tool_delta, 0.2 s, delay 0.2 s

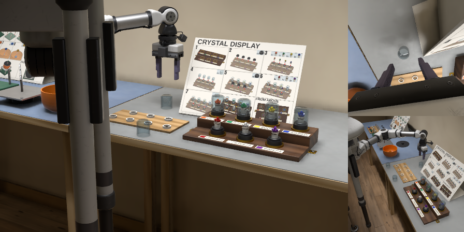R -21 425 1899, 1 100 0, 87 -1 -50, 64. Base. Camera 1355, 0 29 96, 100 0 0

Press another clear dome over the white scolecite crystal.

R503490545500500500500 B500500500
